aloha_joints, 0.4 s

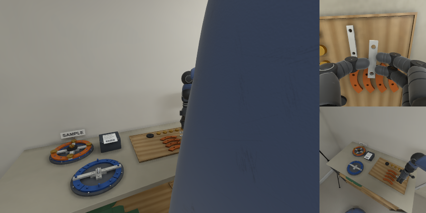R joints 100 53 -120 103 -67 1 -24, 728 -399 69, 0 0 -100, -96 29 0, 11, tips 0 -18 159, 15 15 160, -15 15 160. Torso joints 824. Base. Camera 64 229 491, 82 -51 -26, -53 -85 -1
[1.750, 0.918, -2.099, 1.801, -1.171, 0.011, -0.422, 0.07, 0.000, -0.018, 0.159, 0.015, 0.015, 0.160, -0.015, 0.015, 0.160, 0.824, 0.000, 0.000, 0.000]

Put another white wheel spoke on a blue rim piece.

[1.730, 0.778, -2.041, 1.894, -1.205, -0.011, 0.077, 0.00, 0.000, -0.012, 0.155, 0.015, 0.011, 0.158, -0.015, 0.011, 0.158, 0.821, 0.000, 0.000, -0.001]
